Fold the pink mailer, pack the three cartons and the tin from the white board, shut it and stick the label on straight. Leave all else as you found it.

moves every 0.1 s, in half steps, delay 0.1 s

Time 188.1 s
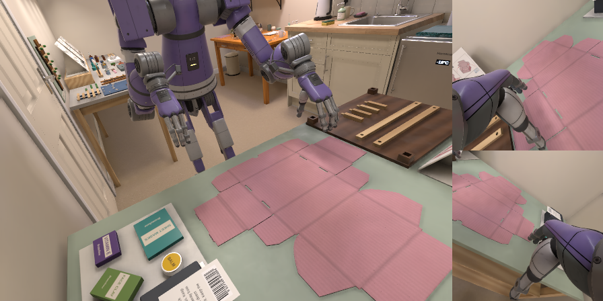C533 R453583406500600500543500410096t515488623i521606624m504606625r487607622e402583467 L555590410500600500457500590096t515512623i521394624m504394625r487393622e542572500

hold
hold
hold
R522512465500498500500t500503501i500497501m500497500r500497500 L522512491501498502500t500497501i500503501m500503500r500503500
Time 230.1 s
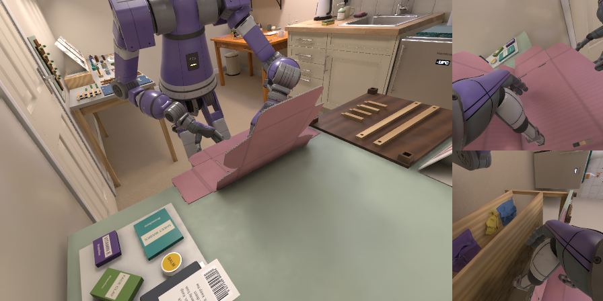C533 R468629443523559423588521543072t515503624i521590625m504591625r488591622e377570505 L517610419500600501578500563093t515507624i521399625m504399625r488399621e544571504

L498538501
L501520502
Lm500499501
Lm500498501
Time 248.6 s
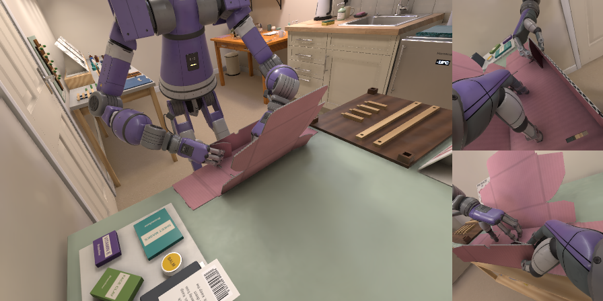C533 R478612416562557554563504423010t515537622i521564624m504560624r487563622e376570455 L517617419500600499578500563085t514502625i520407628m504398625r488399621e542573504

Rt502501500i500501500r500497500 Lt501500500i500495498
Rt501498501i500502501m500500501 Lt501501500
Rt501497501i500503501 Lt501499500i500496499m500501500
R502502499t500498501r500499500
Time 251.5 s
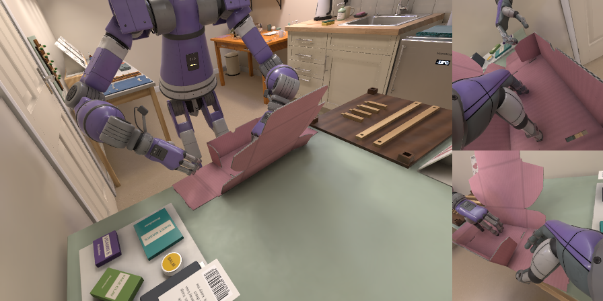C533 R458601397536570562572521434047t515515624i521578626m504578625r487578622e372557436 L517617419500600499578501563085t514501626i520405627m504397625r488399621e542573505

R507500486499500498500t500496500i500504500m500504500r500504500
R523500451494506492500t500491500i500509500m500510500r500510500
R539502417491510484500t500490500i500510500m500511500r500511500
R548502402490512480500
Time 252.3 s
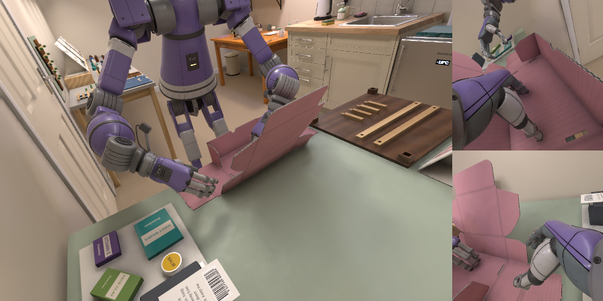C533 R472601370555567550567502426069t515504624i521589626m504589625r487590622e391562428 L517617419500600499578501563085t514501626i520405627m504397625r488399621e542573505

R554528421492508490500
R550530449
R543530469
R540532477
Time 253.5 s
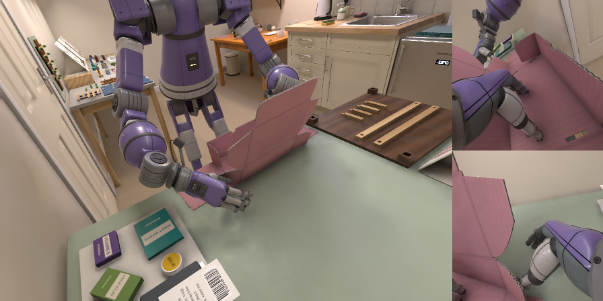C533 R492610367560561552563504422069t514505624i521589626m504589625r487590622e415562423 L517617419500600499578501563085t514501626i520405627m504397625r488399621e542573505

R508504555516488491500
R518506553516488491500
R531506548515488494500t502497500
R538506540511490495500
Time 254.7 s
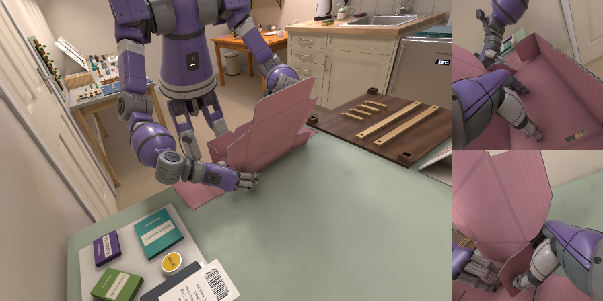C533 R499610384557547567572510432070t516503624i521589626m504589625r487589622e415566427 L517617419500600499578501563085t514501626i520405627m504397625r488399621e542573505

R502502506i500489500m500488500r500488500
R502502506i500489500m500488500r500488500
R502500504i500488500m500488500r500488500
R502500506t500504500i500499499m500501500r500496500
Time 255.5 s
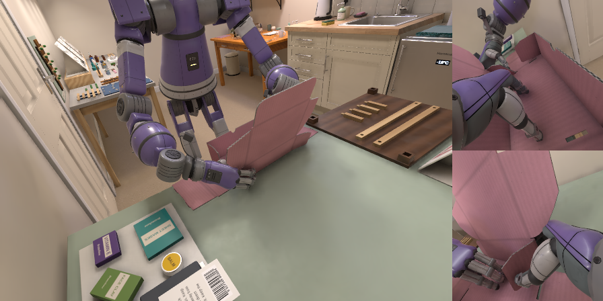C533 R499610386557547567572510432049t515510624i521573625m504575624r487572622e414568429 L517617419500600499578501563085t514501626i520405627m504397625r488399621e542573505

R502500506t500507500i500495500m500495500r500495500
R502500506t500507499i500493499m500495499r500495500
R502500506t501508500i500492499m500495500r500496500
R502502506t501509499i500491499m500495500r500496500
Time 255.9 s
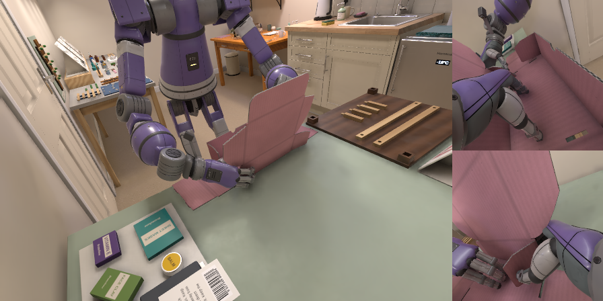C533 R500610387557547567572510432037t514517624i521569625m504569624r487565622e413568430 L517617419500600499578501563085t514501626i520405627m504397625r488399621e542573505

R500502506t501509499i500491499m500496500r500497500
R500502506t501510498i500491498m500495499r500496500
R500502506t501510498i500490498m500495499r500495500
R502502506t501510499i500491498m500495500r501496499
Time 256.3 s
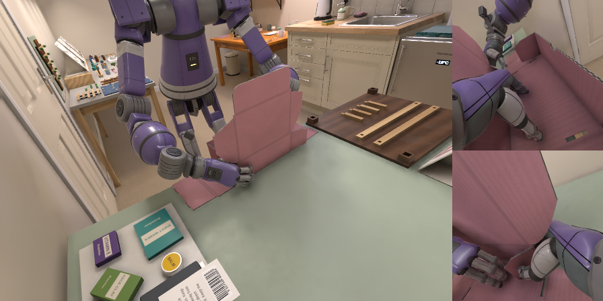C533 R500610389557547567572510431022t515525623i521561624m504563624r487562622e412569430 L517617419500600499578501563085t514501626i520405627m504397625r488399621e542573505

R502502506t501509498i500491498m500495499r501495498
Rt500509498i500491497m500494499r501494498
Ri499492498m500494499r500498499
R500500504t499501500i500495499m500496500
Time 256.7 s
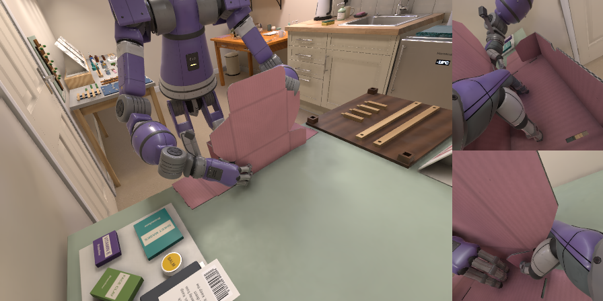C533 R500610389557548567572510431008t516534622i521556623m504558624r488558621e412569431 L517617419500600499578501563085t514501626i521405627m505398625r488399621e542573505

Rt499496501i500498500m500498500
Rt499493502i500499500m501499500r500501500
Rt499494502i500500501m501500500
Rt500496501
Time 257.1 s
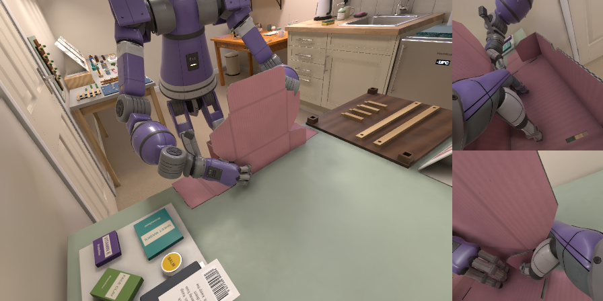C533 R500610389557548567572510431013t515529623i521557624m504558625r488559621e412569431 L517617419500600499578501563085t514501626i521405627m505398625r488399621e542573505

Rt501497500i500500501r500501501
hold
Rt501499500i500500499m500499500
Ri500499499m500499500
R499502503t499501500i500499500m500501500r500500499
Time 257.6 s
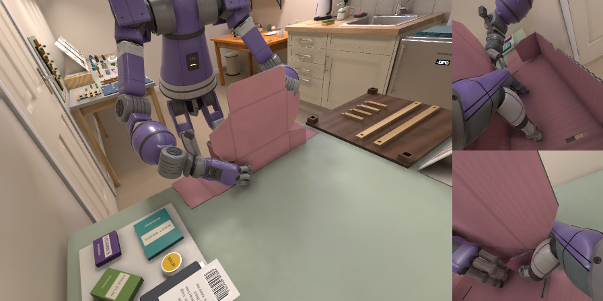C533 R500610389557547567572510431019t515525624i521558625m504559625r488560622e412569431 L517617419500600499578501563085t514501626i521405627m505398625r488399621e542573505

R497502503t499500500i500501500r500501499
R496504502t499499500i500502500m500502500r500502499
R494504500t500497500i500502500m500502500r500502500
R490504498t500495500i500503500m500503500r500504500
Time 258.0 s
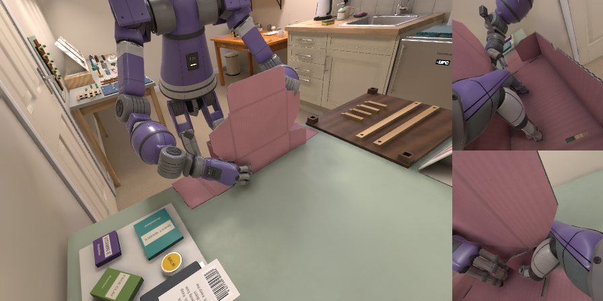C533 R499610390557547567572510431022t514525624i521561626m504562625r488562621e411569431 L517617419500600499578501563085t514501626i521405627m505397625r488399621e542573505

R486502493t500491500i500514499m500510499r500510500
R485502489t500489501i499516499m500517499r500512500
R481500486t501493501i500516499m500517499r500512500
R478498483i500506500m500507500
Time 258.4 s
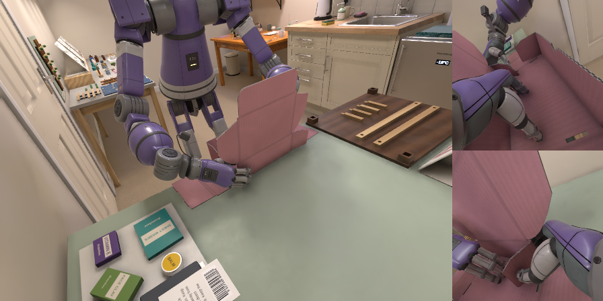C533 R496610388557547567572510432046t514515624i521575625m504575625r488573621e410569431 L517617419500600499578501563085t514501626i521405627m505398625r488399621e542573505

R466496475
R453492470498502501500i500497501m500497501
R440484471489508505500t500503499i500500501
R435474479480516508500t500507499i500498500m500501500r500497500e413494519
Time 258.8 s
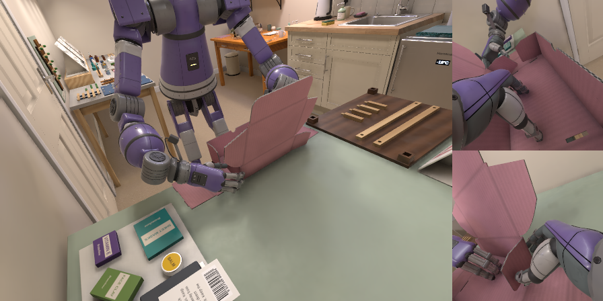C533 R488609383557549566571510431051t515513625i521580626m504579625r488578621e408568429 L517617419500600499578501563085t514501626i521405627m505398625r488399621e542573505

R436468487474520511500t500511499i500496499m500500499r500500501e399492529
R438468491473522513500t500500501i500498499m500499500r500501500e403486533
R456478494480516508500t500497501
R481488495
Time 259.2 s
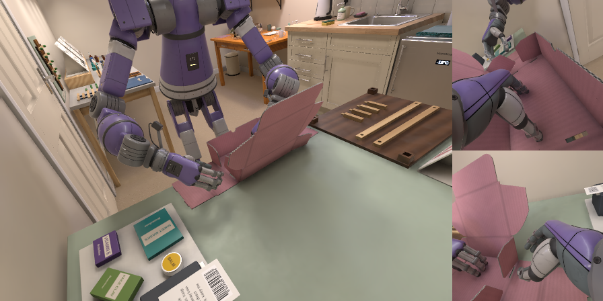C533 R475603380561564547560501420043t515520624i521577625m504578625r488578622e389566434 L517617419500600499578501563085t514501626i521405627m505397625r488399621e542573505

hold
hold
R496494500491500519500t500499500m500501500
R492486501479498537500t500493500i500506501m500506500r500506500
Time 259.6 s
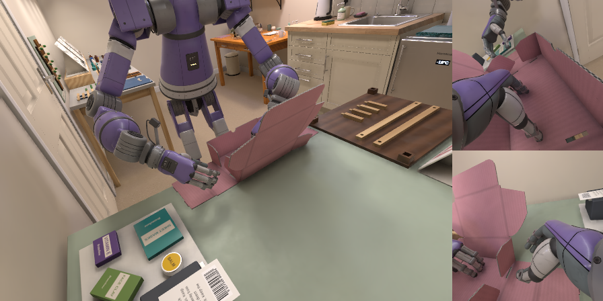C533 R474603379560566544559500419046t515517625i521578625m504577625r488579621e385565436 L517617419500600499578501563085t514501626i521405627m505398625r488399621e542573505

R492480501473498544500t500492500i500508501m500508500r500507500
R492482501473498546500i500507500
R492484501473498546500r500503500
R491486499473498546500
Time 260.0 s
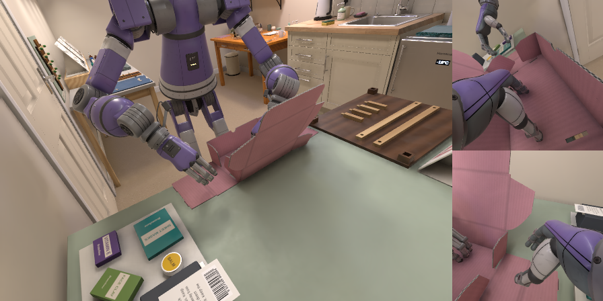C533 R471599379535589529559503419061t515509625i521585626m504585625r488585621e380558431 L517617419500600499578501563085t514501626i521405627m505397625r488399621e542573505

R491486499473500544500
R493488499473500544500
R501508493479500537500
R508532484485498528500
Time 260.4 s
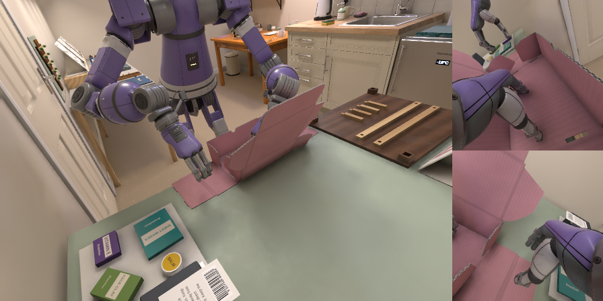C533 R468597379505599511558506418062t515509625i521586625m504585625r488586621e383556427 L517617419500600499578501563085t514501626i521405627m505397625r488399621e542573505

R512558478493498514500
R516570476496500506500
R511560485
R504546494
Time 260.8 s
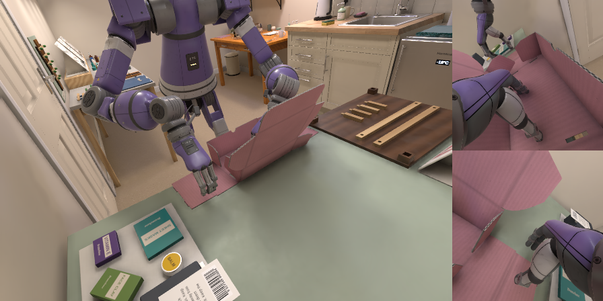C533 R470609374495600506557507418062t515509625i521586625m504585625r488586621e391560426 L517617419500600499578501563085t514501626i521405627m505398625r488399621e542573505

R500538500
R499534503
R496526506
R492520512
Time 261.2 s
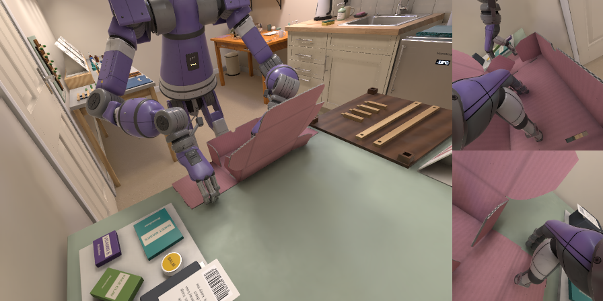C533 R470616374496600506557507418062t515509625i521586625m504585625r488586621e392562428 L517617419500600499578501563085t514501626i521405627m505397625r488399621e542573505

R486512519500502500500
R480510525503506501500i500499500
R477510529503508501500
R477510527503510501500m499497500
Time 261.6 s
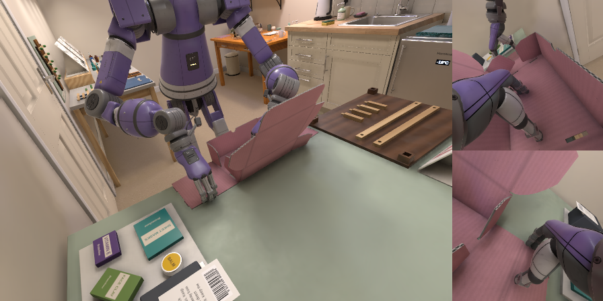C533 R468617378497600505555506417065t515509625i521588625m504589625r488586621e389563431 L517617419500600499578501563085t514501626i521405627m505398625r488399621e542573505

R481510523i500497500
R488510514503504503500i500496500m499494500
R495508504m500493501
R499504498i500496501m500492501
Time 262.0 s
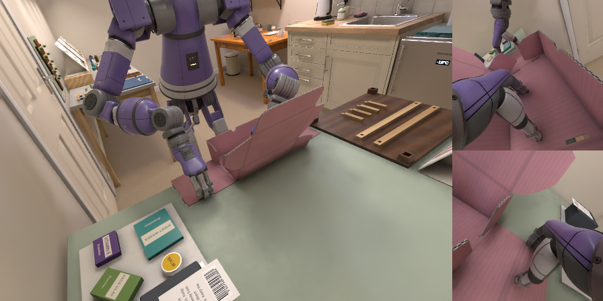C533 R465617381498600504552504415065t515508625i521587625m504590625r488586621e386563433 L517617419500600499578501563085t513501626i521405627m505398625r488399621e542573505

R501494493i500496501m500491501
R504484488m500492500 Lt502496501
R501462493m500493499
R498442505i500501500m500495499
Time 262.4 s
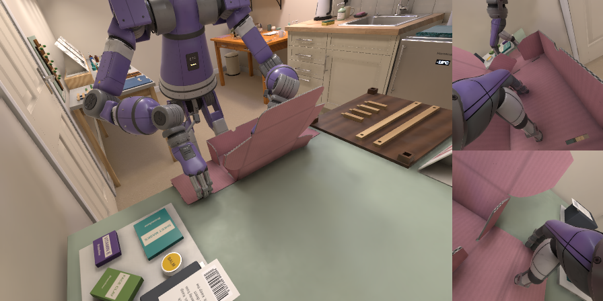C533 R466614380496600505552506415060t515508625i521583626m504583626r488586621e387563432 L517617419500600499578501562085t514501626i521405627m505398625r488399621e542573505

R489418520m500502500e474472485 Lt501495501
R482412529i500502499m500505500e468468485
R486442523
R495478509
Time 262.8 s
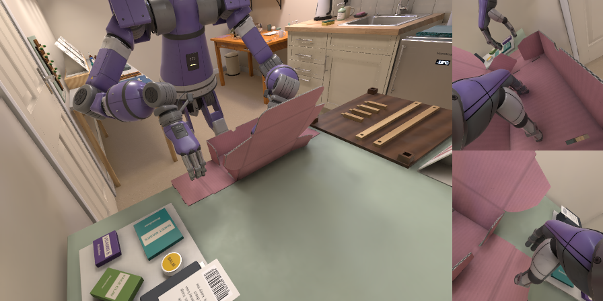C533 R463598384497600505552506415061t515509625i521585625m504584625r488586621e382558429 L517617419500600499578501562085t514501626i521405627m505398625r488399621e542573505

Lt502494501i500501500
hold
hold
R500500500
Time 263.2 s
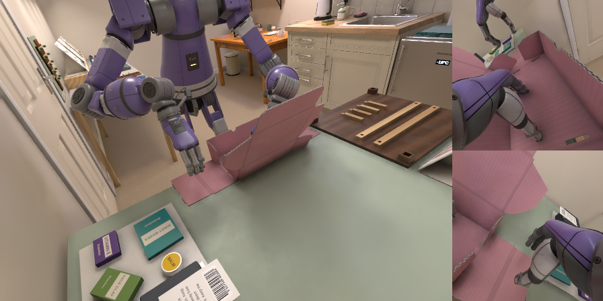C533 R463597385496600506552507415062t515509625i521585625m504585625r488586621e381557429 L517617419500600499578501562085t514501626i521405627m505398625r488399621e542573505

R495504504500490494500t500503499i500494500m500495500r500495500 Lt501497500i500499499
R485508515498474484500 Lt501498500m499501500
R475512523495462476500t500504500i500494500m500495500r500495500 Lt501499500i500498499
R474512526494456474500t500505500i500497500m500496500r500496500 Lt501500500
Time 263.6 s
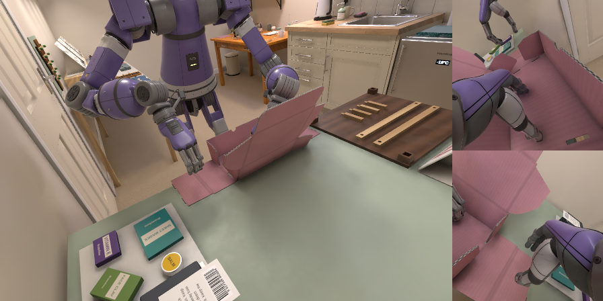C533 R461598387503600504562502421054t515511624i521580625m504581625r488582621e377555431 L517617419500600500578500562086t514502625i521404626m505398625r488399621e542573504

R474512526493454473500t500507500i500497500m500498500 Lt501501500i500497500
R476512525493456473500t500501500i500499500m500498500 Lt501502500
R475512523494460474500t500503500i500498500m500498500 Lt501503500i500498500m499500501
R478510520495464478500t500499500i500500501m500499500
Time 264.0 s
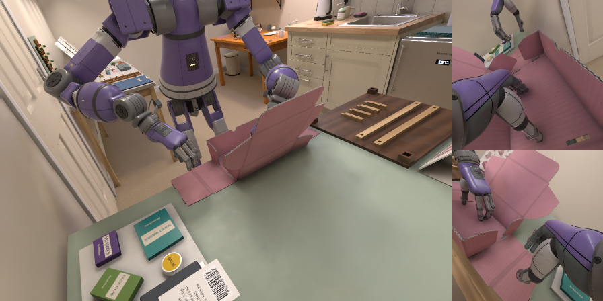C533 R456600392520598503582484445047t515516624i521577625m504578625r488579621e362545436 L517617419500600499578500563088t514503625i521401626m505399625r488399621e542573504

R480510515496468480500 Li500499499
R481512512497470482500i500501500e488494512
R482512514494470481500e494526528
R482512518493466479500e502548540
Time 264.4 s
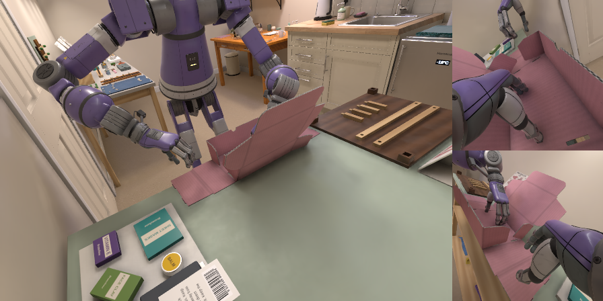C533 R452602396533594506590471466047t515516624i521578626m504577625r488579621e357538437 L517617419499600499578501563089t514503625i521401626m505399625r488399621e542573505

R478510520495462476500e510554539
R477512523494458474500 Lt501503499i500499500m499499500
R477514523494456474500
R477514523492456475500
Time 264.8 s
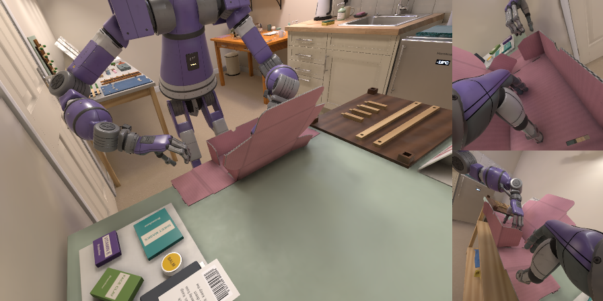C533 R448604400547588512588454493047t515516624i521578625m504577625r488579621e358548445 L517617419500600499578501563089t514504625i521400625m505399625r488399621e542573505

R479512522491454473500
R479514522494456474500
R480522519495458476500
R479532513494464481500
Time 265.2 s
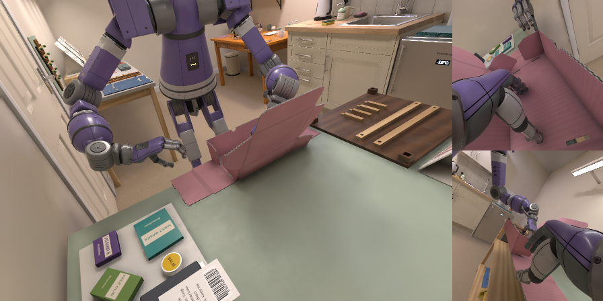C533 R443606406557578524575438522047t515516624i521578625m504577625r488579621e365556445 L517617419500600499578501563090t514504625i521399625m505399625r488399621e542573505

R483558501495474489500 Lt501503500
R490576487498486496500
R506558474
R520528464
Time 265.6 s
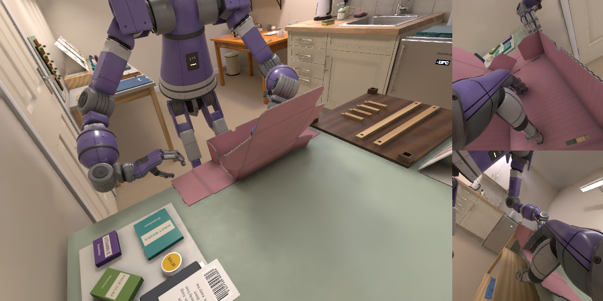C533 R440618405561573531565432534047t515516624i521578625m504577625r488579621e377563440 L517617419500600499578501563091t514505625i521399625m505399624r488399621e542573505

R524508460
R525496461
R518474475498498505500
R510452492497498508500e458482504
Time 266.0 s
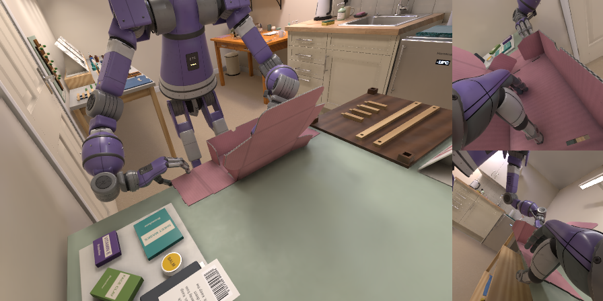C533 R445619398560574531566433534047t515515624i521578625m504577625r488579621e388564432 L517617419500600499578501563091t514505625i521399625m505399624r488399621e542573505

R508436503495500509500e438476513
R515432509494500511500t500501500e441472514
R522430511493500514500e448470511
R522436512495500513500e457472507
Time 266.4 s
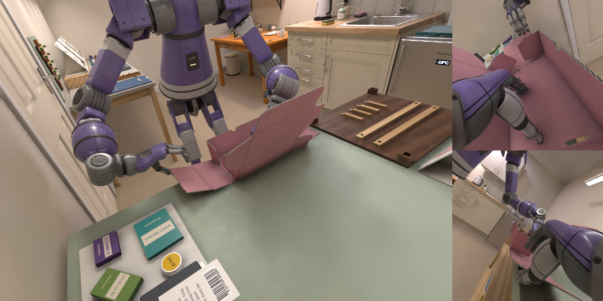C533 R447606398553580528571440538047t515515624i521578625m504577625r488579621e378559434 L517617419500600499578501563091t514505625i521399625m505399624r488399621e542573505

R515458509e475482502
R505486502498500501500e492492501
hold
Rt500502500
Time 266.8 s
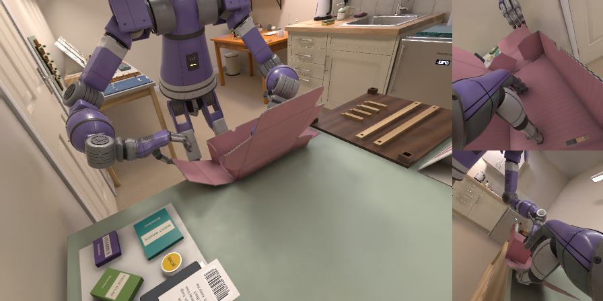C533 R450599400549583526573444539048t515515624i521578625m504577625r488579621e373555434 L517617419500600499578501563091t514505625i521399625m505398624r488399621e542573505

R504498500501500502500t500501500i500497500m500497500r500497500
R519484503497500508500i500495500m500495500r500495500
R534472503493500514500i500495500m500495500
R540468503492500516500t500501500i500495500m500495500r500495500
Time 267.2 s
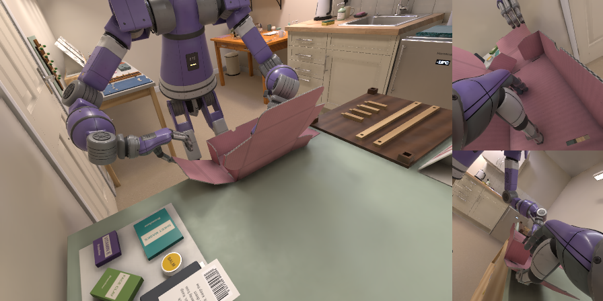C533 R452597400546585524575448540045t515515624i521574625m504574625r488575621e372554434 L517617419500600499578501563091t514505625i521399625m505399624r488399621e542573505

R539470501490498517500i500495500m500495500r500495500
R540474503490494517500i500495500m500495500r500495500
R539478501490490517500i500495500m500495500r500495500
R535484501493490516500i500495500m500495500r500495500
